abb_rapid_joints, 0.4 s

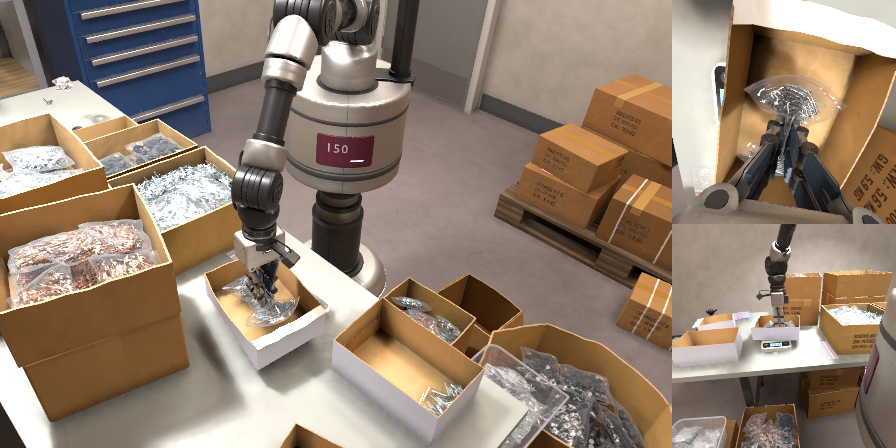R joints 17 68 73 0 39 -53, 583 -168 832, 0 0 -100, 59 -81 0, 7. Torso joints 135. Camera 1356 -57 1623, -79 3 -62, 0 100 5
MoveAbsJ [16.8,67.9,72.7,-0.3,39.4,-52.9], vmax, fine, tool0;
g_MoveTo 7.4;
Set_torso [134.6];

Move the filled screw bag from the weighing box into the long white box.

MoveAbsJ [16.8,58.2,76.4,-0.3,45.4,-52.9], vmax, fine, tool0;
g_MoveTo 5.1;
